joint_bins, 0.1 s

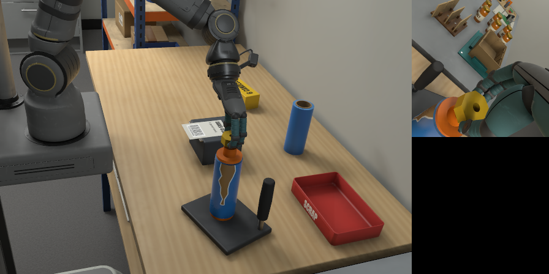R joints 24 9 -2 110 -42 54 90, 392 -263 221, 0 1 -100, -5 -100 -1, 32, tips 13 17 104, 20 62 105, 4 61 105. Torso joints 573. Base. Camera 71 -968 707, 30 79 -54, 95 -30 8

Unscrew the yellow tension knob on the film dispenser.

134 122 125 135 150 105 76 57 128 123 130 128 130 129 128 130 129 128 128 128 128
